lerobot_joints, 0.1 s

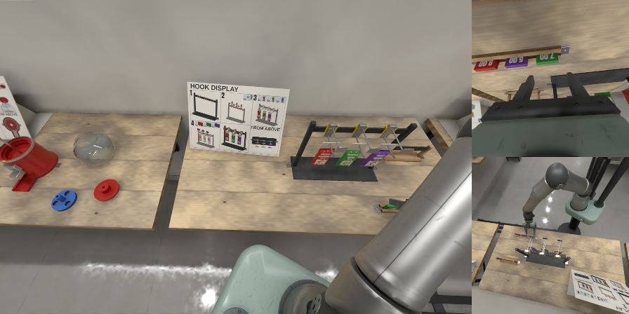R joints 7 47 -34 114 -91 -52 47, 527 -205 87, 47 27 -84, -46 89 3, 67. Torso joints 573. Base. Camera -5 185 773, 49 28 -83, 49 -87 0
{"j1.pos": 7.0, "j2.pos": 47.2, "j3.pos": -34.5, "j4.pos": 113.6, "j5.pos": -90.6, "j6.pos": -51.5, "j7.pos": 47.3, "grip.pos": 61, "t1.pos": 573.3, "forward.pos": 0.0, "left.pos": 0.0, "turn_left.pos": 0.0}

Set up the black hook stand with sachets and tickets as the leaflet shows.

{"j1.pos": 5.6, "j2.pos": 49.0, "j3.pos": -35.2, "j4.pos": 112.5, "j5.pos": -91.8, "j6.pos": -48.5, "j7.pos": 48.1, "grip.pos": 61, "t1.pos": 573.3, "forward.pos": 0.1, "left.pos": -0.1, "turn_left.pos": 0.0}
